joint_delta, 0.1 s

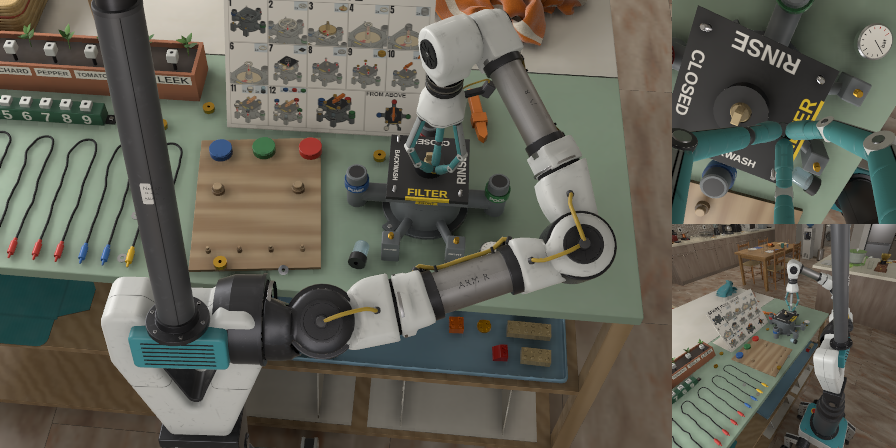R joints 132 77 -93 104 -77 113 39, 459 -386 178, 1 0 -100, -99 17 -1, 5, tips 0 -9 200, 7 4 200, -8 5 200. Torso joints 184. Base. Camera -533 -277 1411, 57 4 -82, 4 -100 -2

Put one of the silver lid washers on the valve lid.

R500544508500479519454495t500505499i494496498m506496498 B500500500
